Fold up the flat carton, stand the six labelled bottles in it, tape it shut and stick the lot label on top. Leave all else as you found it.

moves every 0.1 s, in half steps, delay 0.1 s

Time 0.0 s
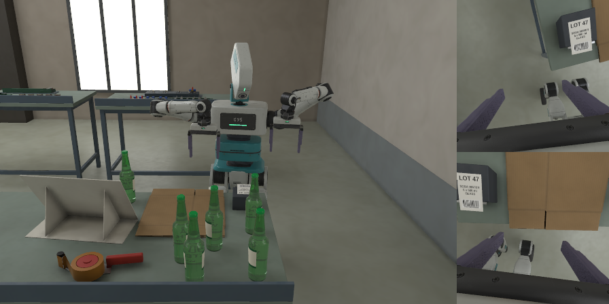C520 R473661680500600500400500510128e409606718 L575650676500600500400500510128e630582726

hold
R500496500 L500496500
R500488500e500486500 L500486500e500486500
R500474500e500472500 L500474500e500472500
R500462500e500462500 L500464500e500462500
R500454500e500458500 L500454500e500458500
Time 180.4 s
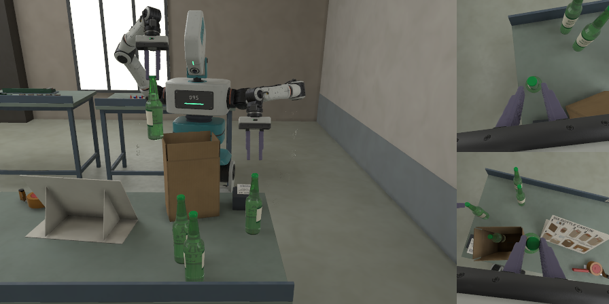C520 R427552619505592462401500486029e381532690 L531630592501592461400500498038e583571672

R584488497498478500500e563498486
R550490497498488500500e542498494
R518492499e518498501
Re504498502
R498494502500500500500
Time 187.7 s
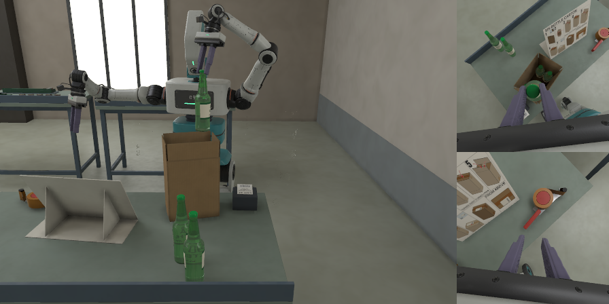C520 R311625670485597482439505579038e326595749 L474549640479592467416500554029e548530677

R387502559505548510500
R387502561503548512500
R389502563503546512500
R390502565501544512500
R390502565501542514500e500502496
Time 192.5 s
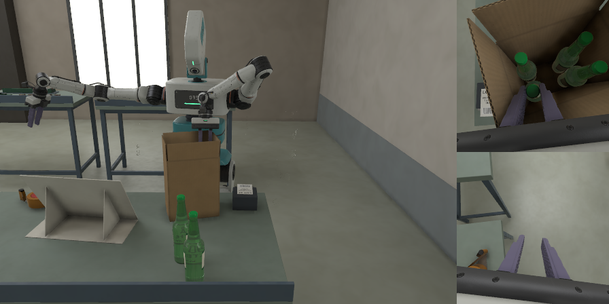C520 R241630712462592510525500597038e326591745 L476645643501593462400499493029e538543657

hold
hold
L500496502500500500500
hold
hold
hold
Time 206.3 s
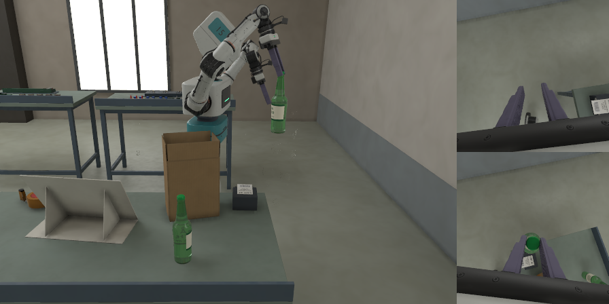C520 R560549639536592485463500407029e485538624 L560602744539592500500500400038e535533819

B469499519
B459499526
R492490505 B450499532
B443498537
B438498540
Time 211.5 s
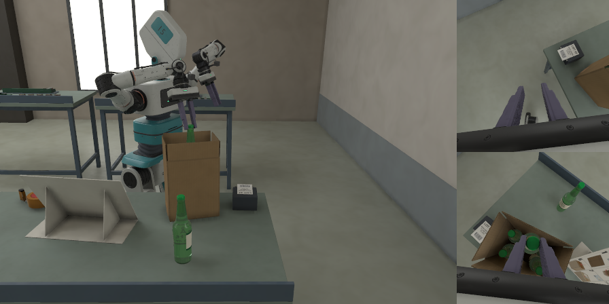C520 R463611620521592466415500448029e380560612 L489602724538592489474500403038e485533803

R497586499501506502500e506528489
R498586501500508500500e511524491
R498584501500508500500e514524492
R498580501501506502500e515524494
R498560501e514518497
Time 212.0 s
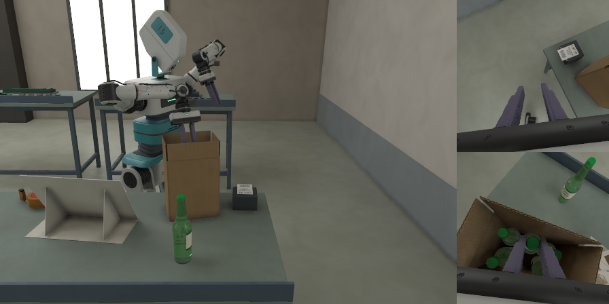C520 R462634619519592465411501454029e382567610 L489601724538592489474500403038e485533803

R499538503e510510498
R499520503e506506500
R499512503e502502499
hold
hold
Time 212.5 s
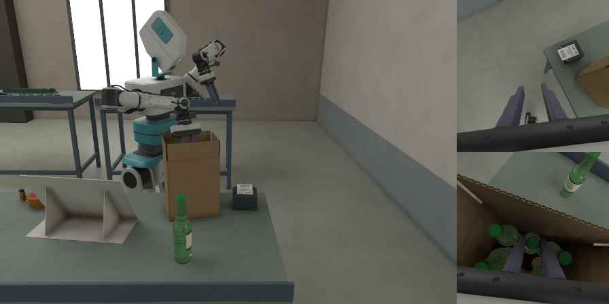C520 R462646619518592465411500455029e384570609 L489602724538592490474500403038e485533803

hold
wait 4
R500498500500502500510
R500498500500502500509
hold
R499498503
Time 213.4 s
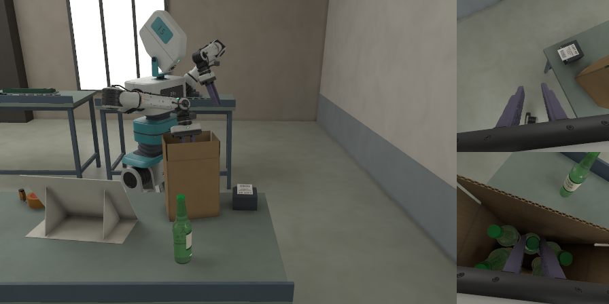C520 R463646619517592465410500455035e385570609 L489602724538592490474500403038e485533803

R498490501
R498466501
R498434501
R500404500
R499386498e490460513
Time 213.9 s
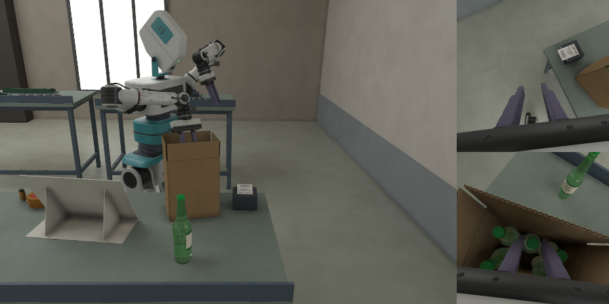C520 R462635619518592465410500455038e383566610 L489602724538592489474500403038e485533803

R499382498e493456516
R499398477498498501500e489470511
R498428438500496500500e477492503
R496464405
R493500388500498500500
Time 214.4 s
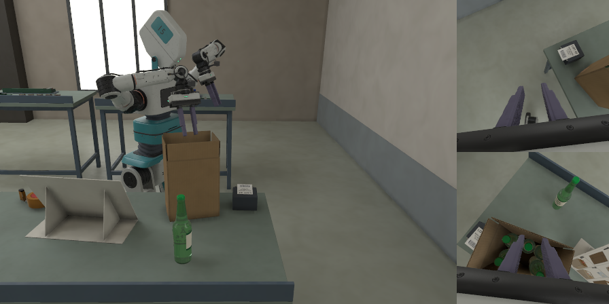C520 R462610613518592466411500454038e380560612 L489602724538592489474500403038e485533803

R494524386498496501500
R494534386
R494538386497498499500e486524493
R494542386497496499500
R495542388
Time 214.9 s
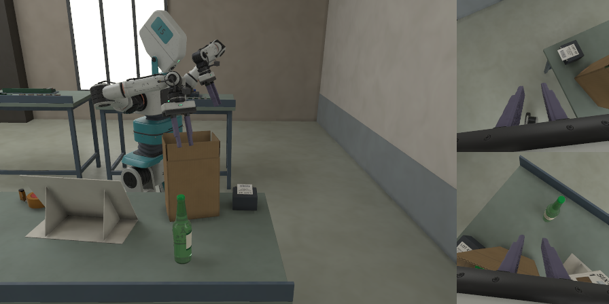C520 R460616579519592467413501451038e374569609 L489602724538592489474500403038e485533803

R495544388498498501500
R495542388497496499500
R497540387e531512496
R496534400497498499500e539504499
R497524424
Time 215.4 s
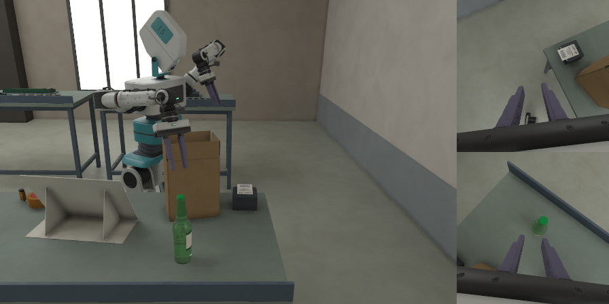C520 R458626551520592468414501449038e379573608 L489601724538592489474500403038e485533803

R500514452
R501506480
hold
hold
hold
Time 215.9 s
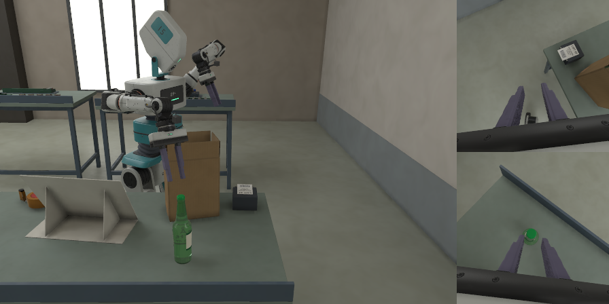C520 R457630540521592467414500448038e384574608 L489602724538592489474500403038e485533803

R502500499
R502502499500500500512
R505512496
R507528491
R512550487
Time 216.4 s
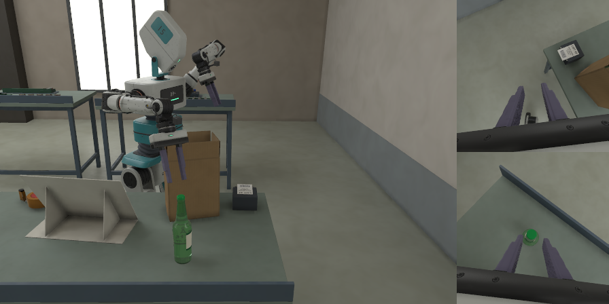C520 R458633539520592467414500448050e386575608 L489602724538592489474500403038e485533803

R516562481
R514558481
R509544485
R507526491
R505516496
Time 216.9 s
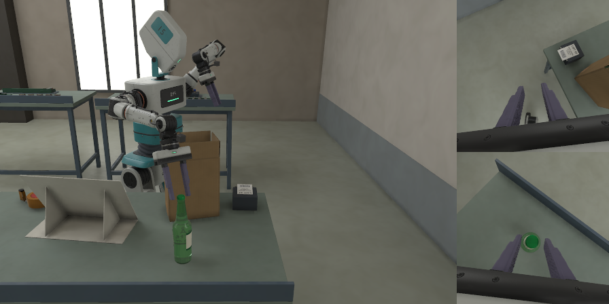C520 R461646535521592467414500448050e392581608 L489602724538592489474500403038e485533803

R501508497
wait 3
R500500500500500500460
R500500500500500500460
R500500500500500500460
hold
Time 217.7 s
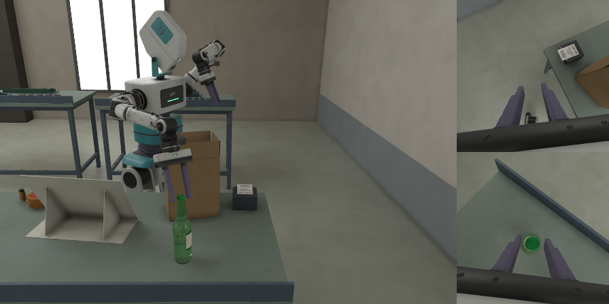C520 R461647534521592467414500448050e393582608 L489602724538592489474500403038e485533803

R500500500500500500460
R500500500500500500490
R500492500500500500490
R500476500500500500490
R501448502
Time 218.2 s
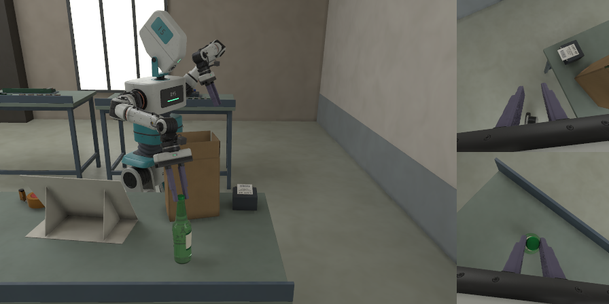C520 R461646534520592467414500448029e393581608 L489602723537592490474500403038e485533803

R505416507497498499500
R506398521497494499500e490456506
R507388545499490498500e474450506
R509388563501488497500e464456506
R511392573499488498500e466460507
